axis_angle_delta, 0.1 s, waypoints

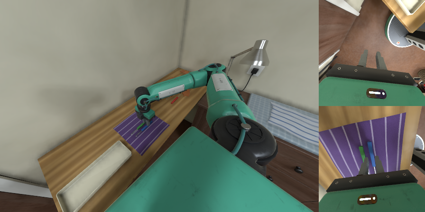R 449 -265 865, 0 0 -100, -99 -12 0, 20. L 352 377 962, -1 0 -100, -81 -58 1, 26. Base. Head -43 45. Camera 113 -55 1395, 51 -49 -71, -69 -73 0

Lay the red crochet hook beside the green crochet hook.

right position: 0.8 -7.1 3.4; rotation: -0.65 0.72 0.23 0.1; gripper: 2.5
left position: 0.0 0.0 0.0; rotation: -0.55 -0.08 0.83 0.3
base: 0.0 0.0 0.0
head: 0.1 0.0
